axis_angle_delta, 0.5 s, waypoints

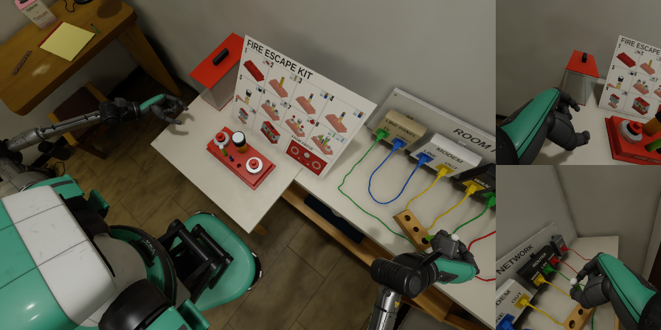R 635 -534 155, 79 6 -61, 8 -100 1, 3, tips 15 33 124, 16 58 125, 7 44 63, -10 42 56, -22 41 51. L 475 292 95, 30 -73 -61, -92 -38 -1, 28, tips 15 -17 124, 15 -76 125, 6 -43 74, -10 -40 66, -21 -39 59. Base. Camera 369 -243 754, 16 31 -94, 66 -74 -13

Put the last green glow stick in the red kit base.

right position: -2.9 10.0 5.4; rotation: 0.04 -0.01 1.00 8.7; gripper: 0.0; thumb: 0.1 0.8 -0.2; index: 0.1 -0.8 -0.2; middle: 0.0 0.1 0.0; ring: -0.1 0.1 -0.1; little: 0.0 0.0 0.0
left position: 0.0 0.0 0.0; gripper: 2.8; thumb: 0.0 -0.1 0.0; index: 0.0 -0.1 0.0; middle: 0.0 0.0 0.1; ring: 0.0 0.1 0.0; little: 0.0 0.0 0.0
base: 0.0 0.0 0.0
